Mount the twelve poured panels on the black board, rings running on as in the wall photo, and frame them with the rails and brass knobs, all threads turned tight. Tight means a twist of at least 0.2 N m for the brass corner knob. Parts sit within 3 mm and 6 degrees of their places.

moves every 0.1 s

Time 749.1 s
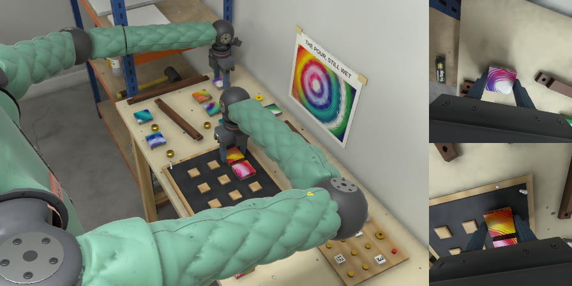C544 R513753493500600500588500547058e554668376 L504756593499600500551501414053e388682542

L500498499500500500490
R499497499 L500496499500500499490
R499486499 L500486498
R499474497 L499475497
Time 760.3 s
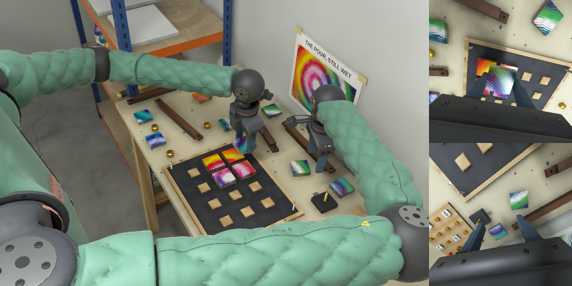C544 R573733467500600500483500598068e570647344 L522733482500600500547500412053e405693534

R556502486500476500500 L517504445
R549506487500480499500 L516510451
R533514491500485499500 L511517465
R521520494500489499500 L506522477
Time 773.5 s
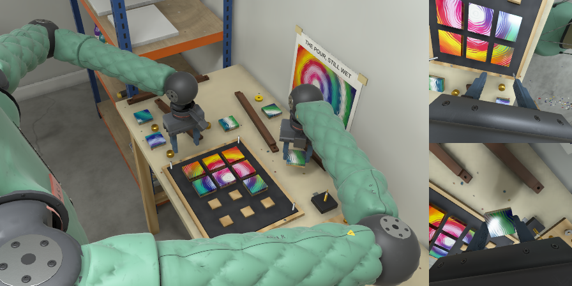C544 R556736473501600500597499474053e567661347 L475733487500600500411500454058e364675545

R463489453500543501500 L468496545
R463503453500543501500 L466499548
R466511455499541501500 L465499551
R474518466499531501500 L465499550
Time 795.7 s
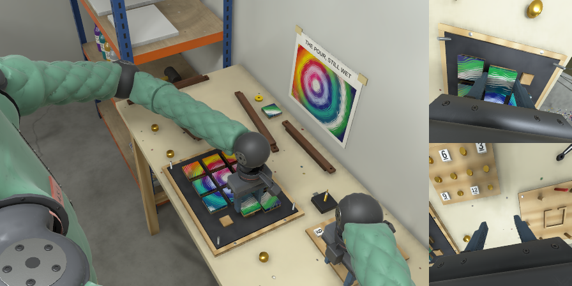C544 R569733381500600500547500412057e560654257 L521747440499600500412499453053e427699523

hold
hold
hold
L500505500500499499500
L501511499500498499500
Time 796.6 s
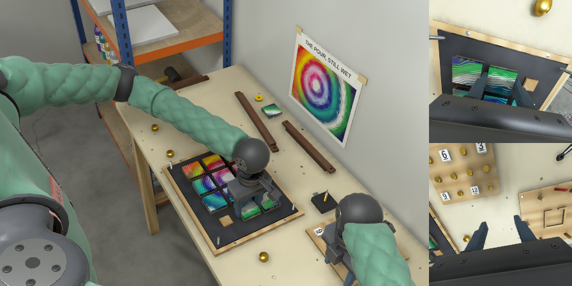C544 R569733381500600500547500412057e560654257 L521752440500600500413500451053e425701522

L499505501500500500504
hold
hold
L498497501
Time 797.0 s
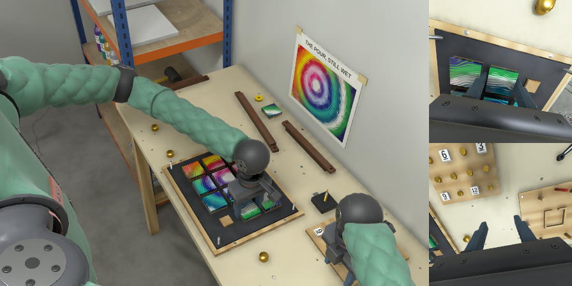C544 R570733381500600500547500412057e560654257 L522754441500600500413499451057e425702522

L498486500
L498474501
L500463507500496500500
L503458516500493500500
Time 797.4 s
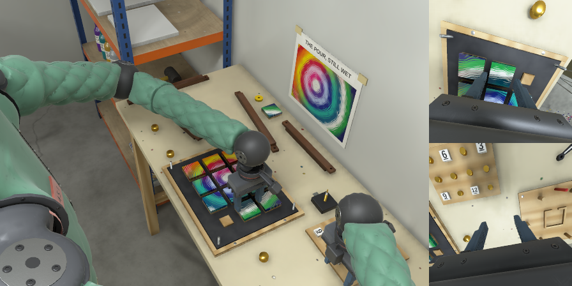C544 R569733381500600500547500412057e560654257 L522744442500600500414500449057e426699524

L507464532500490500500
L510475546500486500511
L513486557500481500500
L514495560500478500500
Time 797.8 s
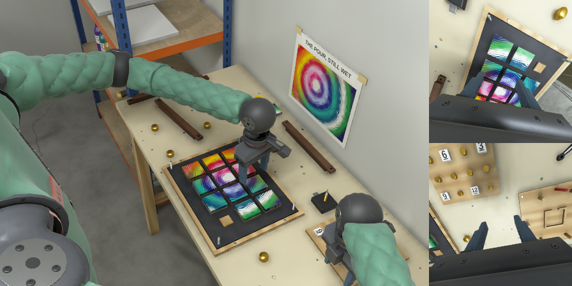C544 R569733381500600500547500412057e560654257 L526733460500600500426499433068e422692529

L514499563500475500500e488492509
L514499563500474500500
L514498563501473499500
L514499563501472499500
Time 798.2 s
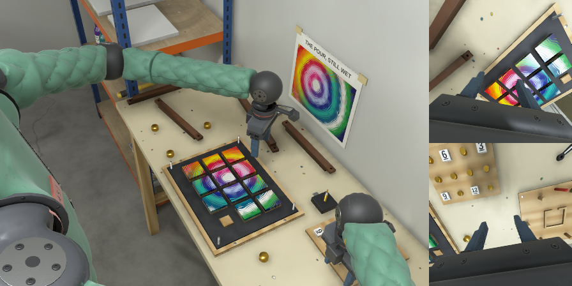C544 R569733381500600500547500412057e560654257 L533733487500600499457499410068e416689533

L514499564500471500500
L514499564500472500500
L515499564501472500500
L514498562501473499500
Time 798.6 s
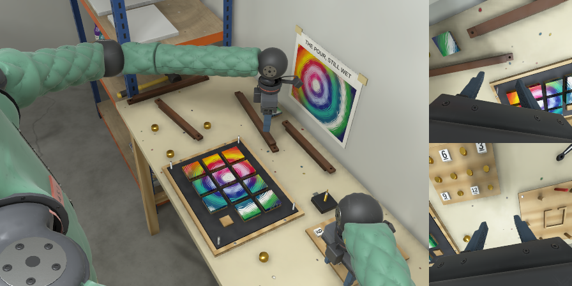C544 R569733381500600500547500412057e560654257 L540733515499600499499499400068e415688534

L514498562501475499500e514494498
L514499563501476500500e519491497
L513501558501480500500e522493495
L512505551501484499500e522495494
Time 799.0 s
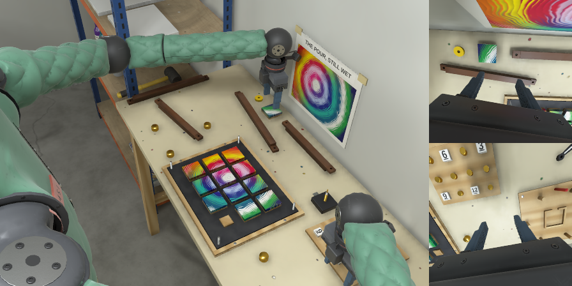C544 R569733381500600500547500412057e560653257 L546734542499600499533499406068e419684534

L509514535501489499500
L505519522501492500500
L501520509501496500500
L500516502
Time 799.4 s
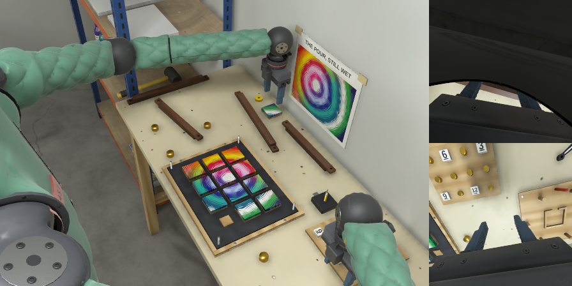C544 R569733381500600500547500412057e560653257 L548742553499600500545500411068e423685533

L500511499
L499507499
hold
L499500500
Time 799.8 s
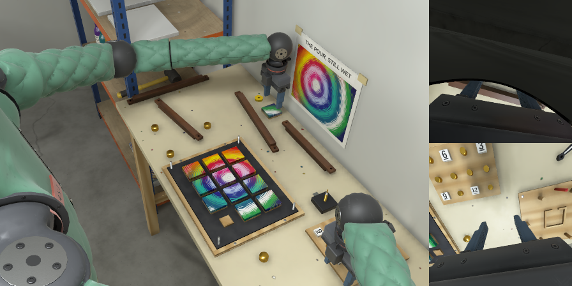C544 R569733381500600500547500412057e560653257 L549745552500600500545500411068e423687532

L499499500
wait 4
L499499499
hold
hold
hold
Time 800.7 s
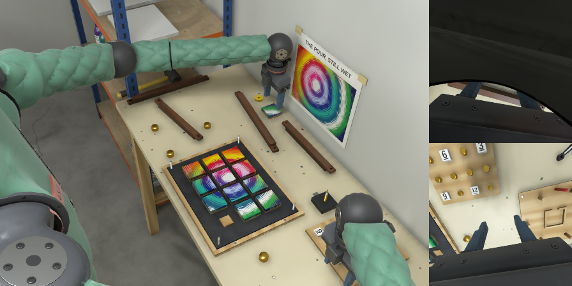C544 R569733381500600500547500412057e560653257 L549745552500600500545500411068e423687532

L498508499
L498517498500499500500
L498521498
L499519499
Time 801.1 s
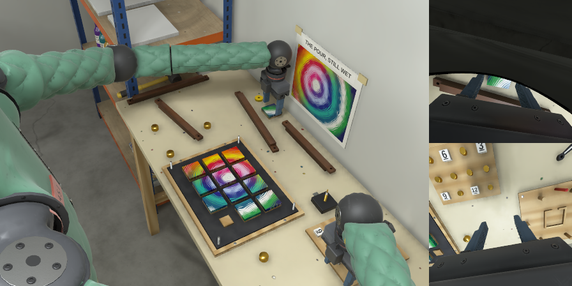C544 R569733381500600500547500412057e560653257 L549753552500600500546500411068e423690530

L499515500
L499510500500500499460
L499503500500500499460
L499500499500500500460
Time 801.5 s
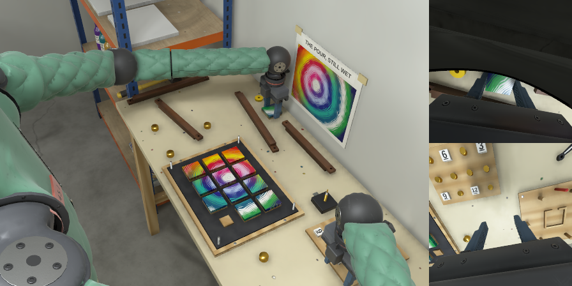C544 R569733381500600500547500412057e560653257 L549757552500600500546500411054e423692529

L499498500500500500460
L499496500500500500490
L499487500500500500490
L499475498500501500490
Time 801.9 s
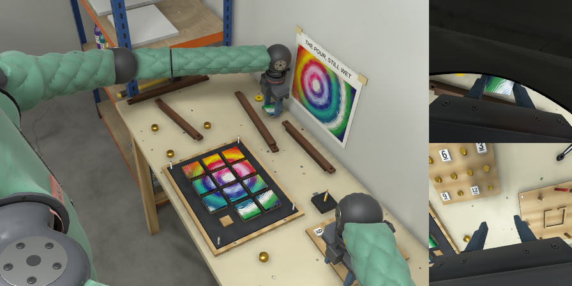C544 R569733381500600500547500412057e560653257 L549754552500600500546500411053e423691529

L496464493500506500500e503486506
L493458485500514500500
L488459472499523500500
L484465458499532500500
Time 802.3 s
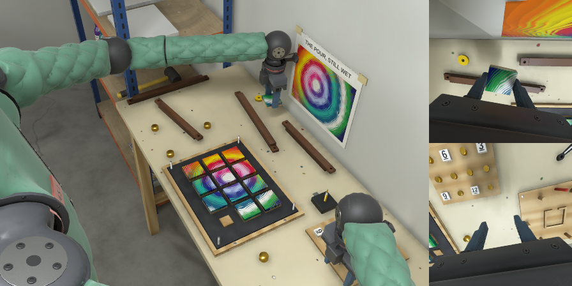C544 R569733381500600500547500412057e560654257 L545737543500600500521500402053e419685534

L479477448499539500500
L478490441499543500500
L477498440499544501500e493500502
L477499440500545501500e496499502
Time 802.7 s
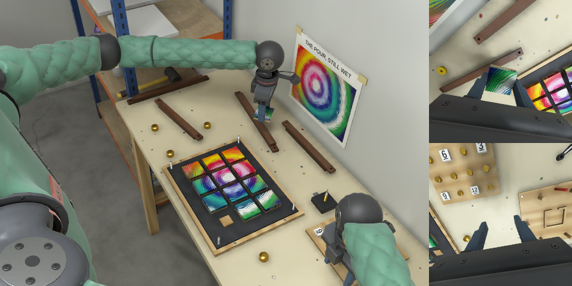C544 R569733381500600500547500412057e560654257 L536733518500600500459500409053e412684537

L477499439500546500500e498500501
L477500438499546500500e501502499
L477500439499545501500e504501498
L476500438500546501500
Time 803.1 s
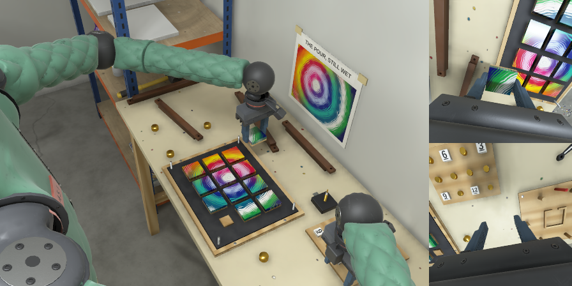C544 R569733381500600500547500412057e560654257 L527733492500600500411500455053e409683538

L477499439500545501500
L477499438499546500500
L477500439499546500500
L477499440499545500500
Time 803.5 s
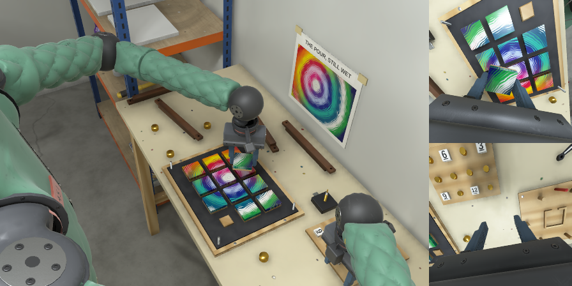C544 R569733381500600500547500412057e560654257 L518733465500600500402500522053e413684537

L477499440500544501500
L477500441500543501500
L480505446499540500500
L482510452499536500500
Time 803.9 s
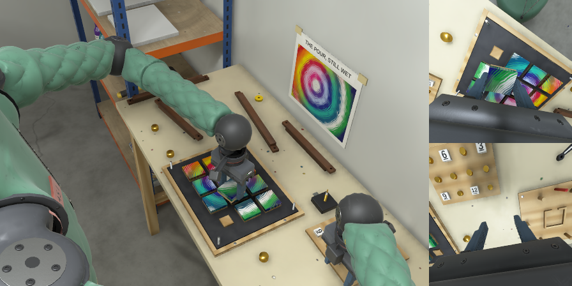C544 R569733381500600500547500412057e560654257 L509735440500600500434500575053e422685533

L486517467500527500500
L491521480500518500500
L495520492499509500500
L498516497
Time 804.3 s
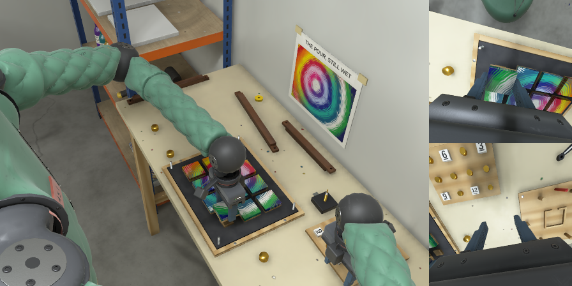C544 R569733381500600500547500412057e560654257 L506744433500600500453500588053e426688530

L499511500
L499507500
hold
hold
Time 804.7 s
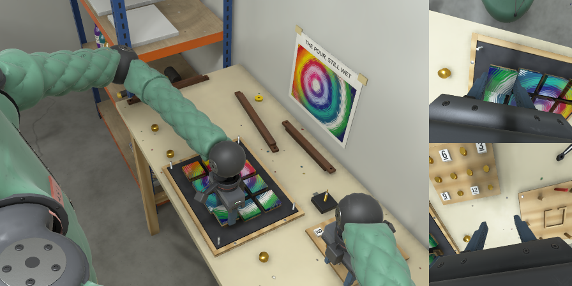C544 R569733381500600500547500412057e560654257 L506747432500600500453500588053e425690529

hold
L500505500
L501511499
L501513499
L499511500
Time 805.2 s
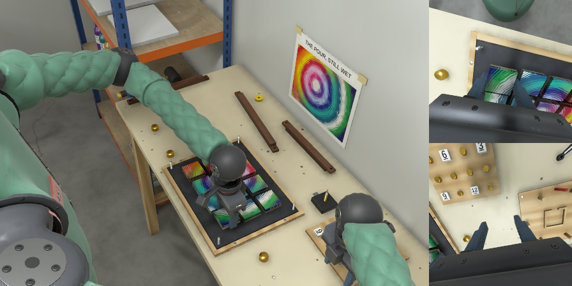C544 R569733381500600500547500412057e560654257 L507751432500600500453500588053e426692528

L498507500
L498505500500500500510
L499502500500500500504
hold
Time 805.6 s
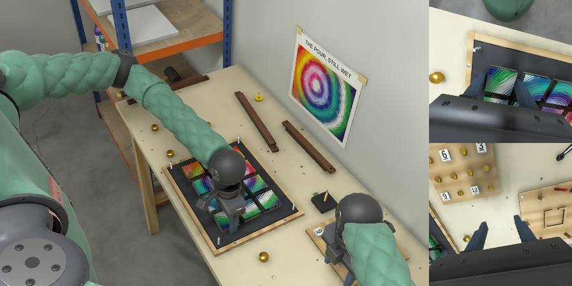C544 R569733381500600500547500412057e560654257 L507754432499600500453500588063e425693528

hold
hold
hold
L499497500
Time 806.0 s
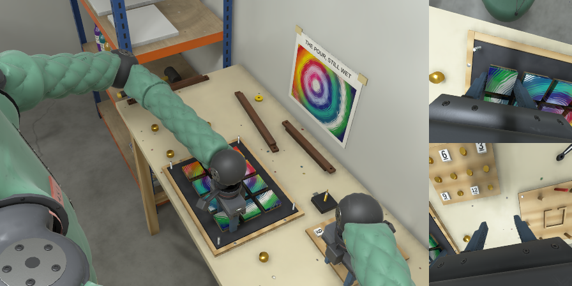C544 R569733381500600500547500412057e560654257 L507754432499600500453500588057e425693528

L499487500
L499474501
L499464508500496500500
L501459517500493500500
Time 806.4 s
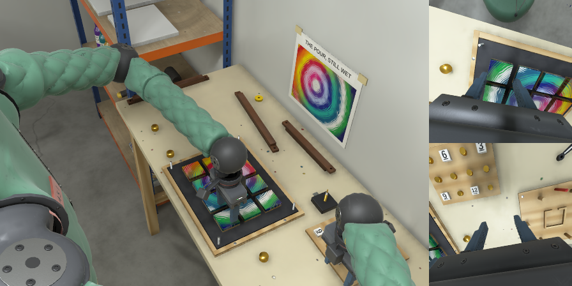C544 R569733381500600500547500412057e560654257 L507742434500600500450500586057e426689529

L504465533500492500500
L505475547500491500479
L507487557500487500500
L509494564500482500500
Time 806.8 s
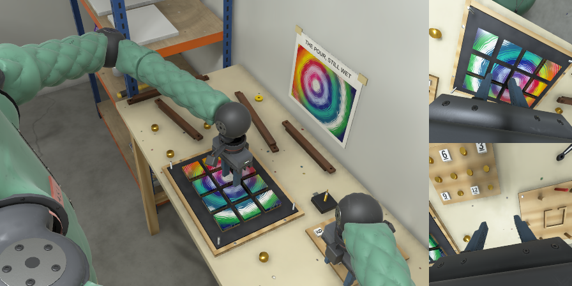C544 R569733381500600500547500412057e560654257 L510733456500600500435500576036e417680537

L509499564500480500500e473489513
L509500565500478500500e476489511
L509499565501477500500
L508499565501476500500
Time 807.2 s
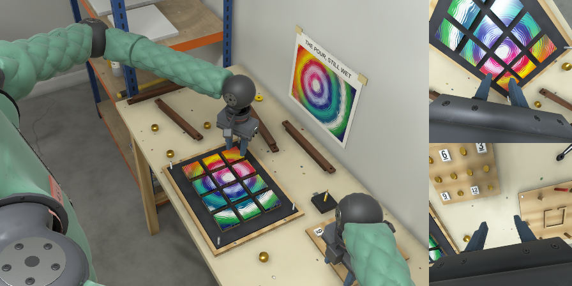C544 R569733381500600500547500412057e560654257 L515733483499600500414499551036e405675542

L509499566501476499500
L509499566500476499500
L508499565500476500500
L508499563500476500500
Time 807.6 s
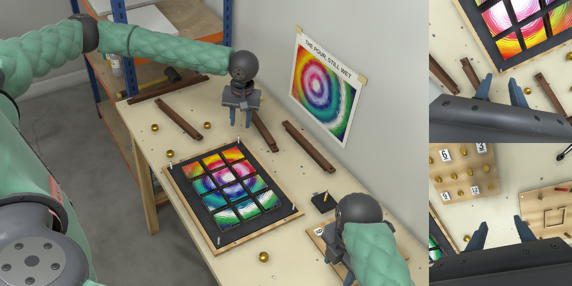C544 R569733381500600500547500412057e560654257 L519734512499600499401499517036e397673545

L509498564501477500500
L509498565501478500500e505495501
L509498565501478499500e509495500
L509499564501480499500
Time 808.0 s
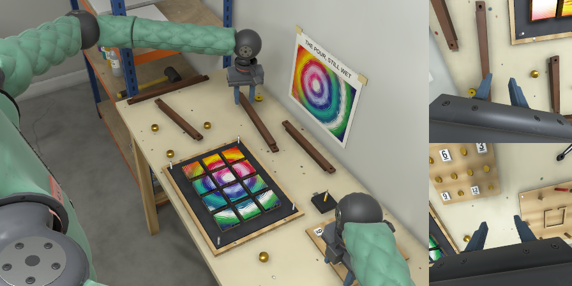C544 R569733381500600500547500412057e560654257 L523733541500600499401499483036e396670546

L509501560501485500500
L508505551501490500500
L506512537501492499500
L503519522501493499500
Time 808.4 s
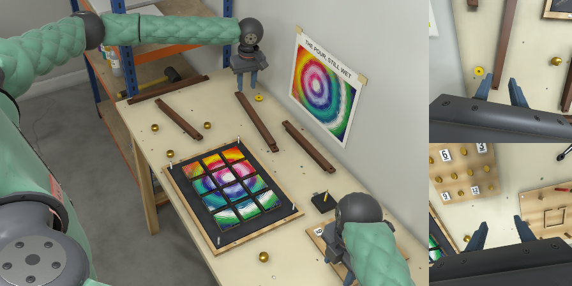C544 R569733381500600500547500412057e560653257 L526738561500600499405499468036e400671545

L501520509501495500500
L500516502
L499510499
L499507498
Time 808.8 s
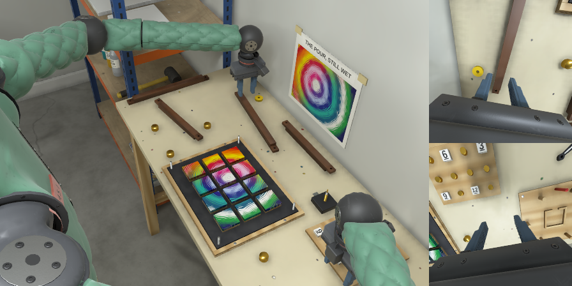C544 R569733381500600500547500412057e560653257 L526745562499600500406499465036e401674544

hold
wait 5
L500498499
hold
hold
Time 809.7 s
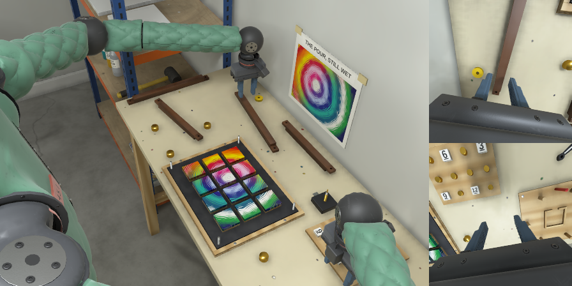C544 R569733381500600500547500412057e560653257 L526745562500600500406500465036e401674544

hold
L499508499
L499518498
L499522498e511509494
L499519499
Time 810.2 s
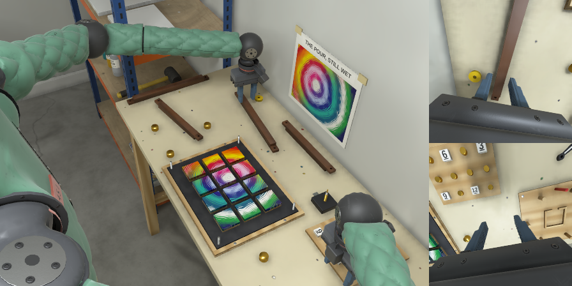C544 R569733381500600500547500412057e560653257 L526752561499600500406500465036e402676543

L499515499
L499510499500500500464
hold
hold
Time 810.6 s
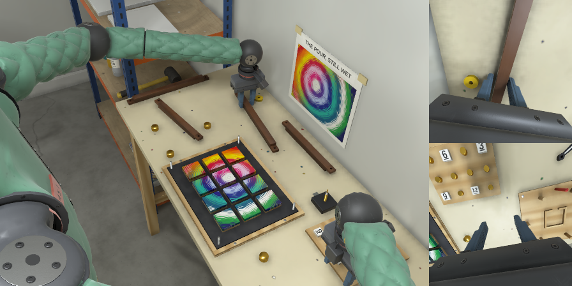C544 R569733381500600500547500412057e560653257 L526757561499600500406499465022e403678542

hold
L499497499
L499487499
L499475499
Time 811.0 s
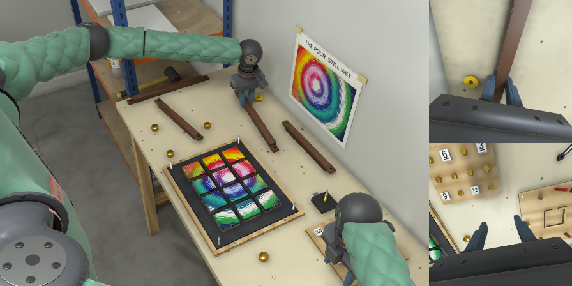C544 R569733381500600500547500412057e560653257 L526755561499600500406500465022e402678542

L499464493
L500457485499498500500
L501457473
L501465461500498500500e506492502
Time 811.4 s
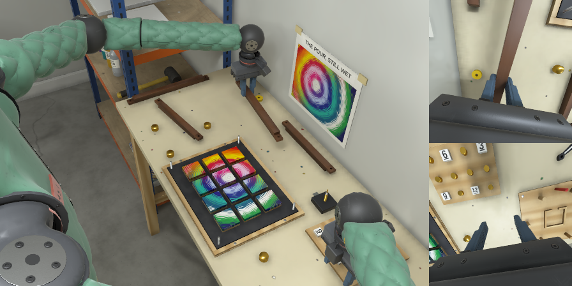C544 R569733381500600500547500412057e560653257 L527739555500600500407500463022e400673544

L501478449500498500500
L502489442499497500500
L502497440499497500500
L502498439
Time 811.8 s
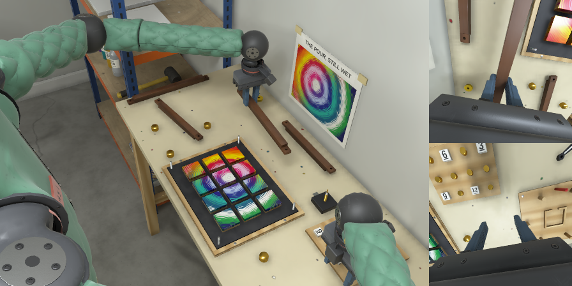C544 R569733381500600500547500412057e560654257 L528733532500600500409500460022e401673544

L502498440500498500500
L502499441499498500500e520510491
L501499447499498500500
L501500455499498500500
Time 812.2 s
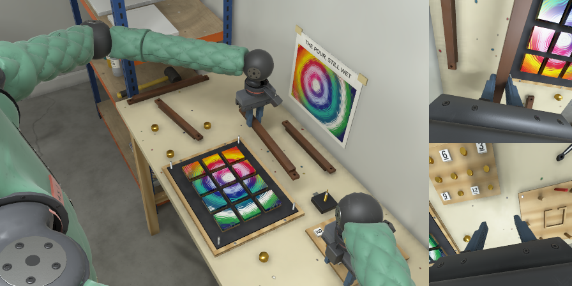C544 R569733381500600500547500412057e560653257 L529733507500600500410500457022e407677541

L500509467499498500500
L500515482500498500500
L499514492
L499510498
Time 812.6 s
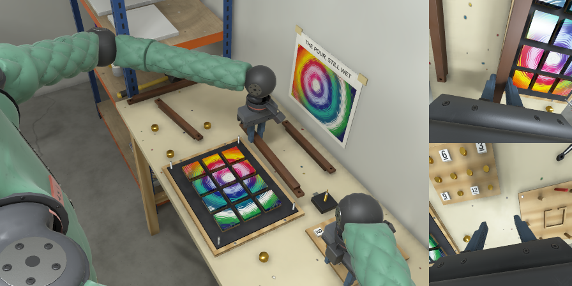C544 R569733381500600500547500412057e560653257 L529739497499600500411500455022e410681539

L498507501
L498505501
L499503500
L499502500
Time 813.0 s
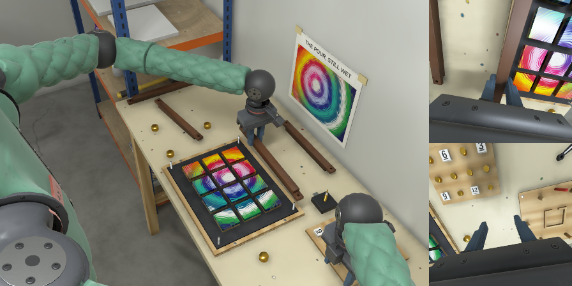C544 R569733381500600500547500412057e560653257 L529742497499600500411500455022e410682538

L499502500
L498502500
hold
L499500500
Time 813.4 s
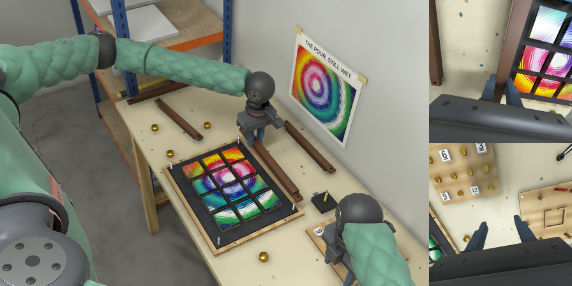C544 R569733381500600500547500412057e560653257 L529743497499600500411500455022e410683538

hold
hold
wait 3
L498499501
hold
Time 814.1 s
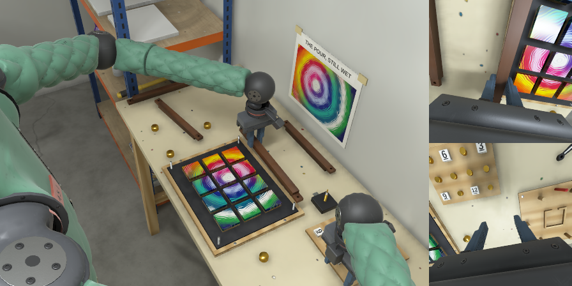C544 R569733381500600500547500412057e560653257 L529743498499600500411500455022e410683538

hold
hold
L495499498499499500500
L492501496
L490502496500499499500
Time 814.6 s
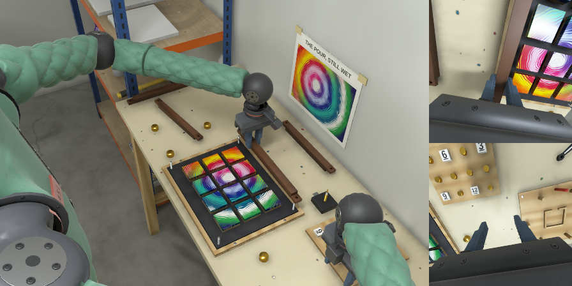C544 R569733381500600500547500412057e560653257 L527744496499600500411499454022e408683538

L491502496500498499500
L494503498
L497505499
L499506500
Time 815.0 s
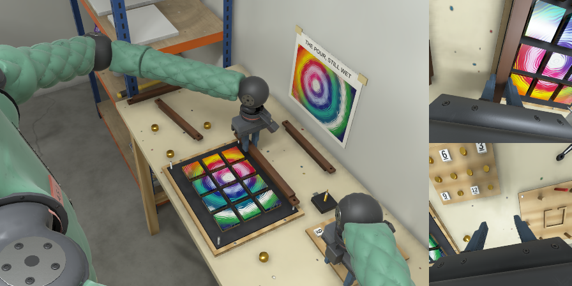C544 R569733381500600500547500412057e560653257 L526746496500600500412500452022e406685538

L499506500
L499506500
L499505500
L498506500
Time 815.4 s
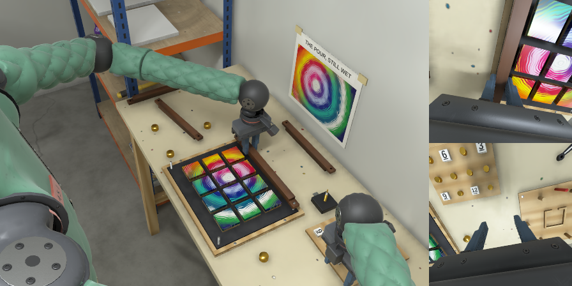C544 R569733381500600500547500412057e560653257 L526749496500600500412500452022e406686538

L498507500
hold
hold
hold
L500503501
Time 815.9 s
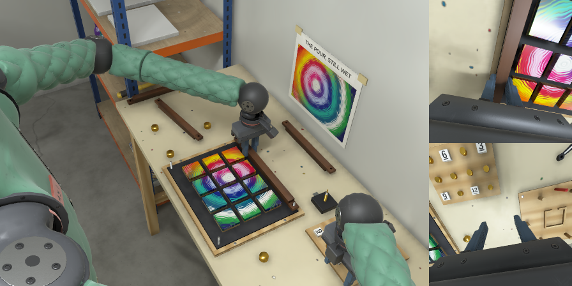C544 R569733381500600500547500412057e560653257 L526751496500600500412500453022e406687537

L501507502
L501506501
L500503501500500500510
L500501501500500500508
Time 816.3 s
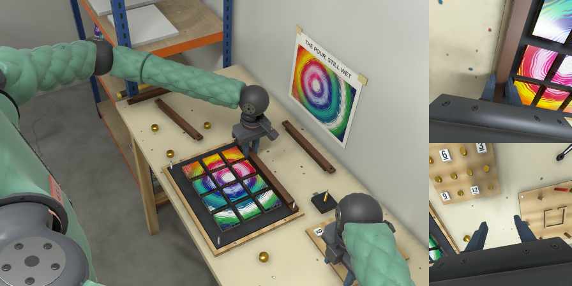C544 R569733381500600500547500412057e560653257 L526754496500600500412500453022e407688537

hold
hold
R499498501500501500489 L499496501
R499498507500504500500 L498486500e505494502
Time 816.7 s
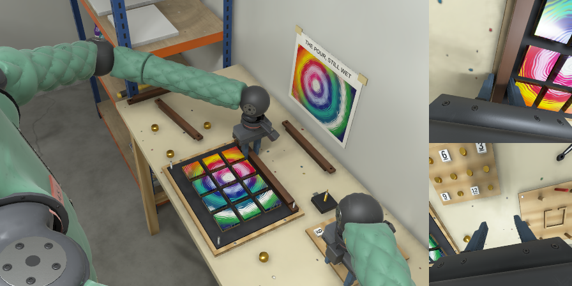C544 R570733381500600500546500411057e560654257 L527754496499600500412499453030e407688537

R499498516500507500500 L497474501
R501498532500510500500 L493463505500496500500
R503498547500514499500 L486459512500492500500
R503498557500519499500 L473465524500490500500
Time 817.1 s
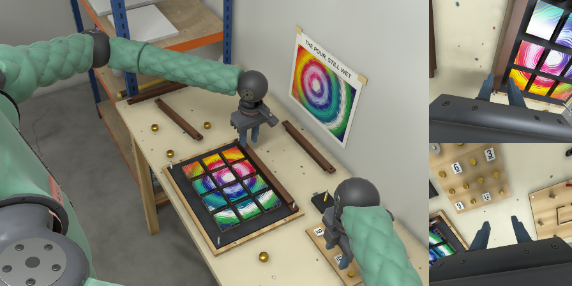C544 R571733394500600500533500405046e564657269 L524740498500600500415500448030e404682540

R503499563500523500500e517512567 L461473534500487500506
R503498564500525500500e514511569 L453486540500482500500
R504497565500527499500 L450494543500477500500
R504498564500528499500 L449498544500474500500
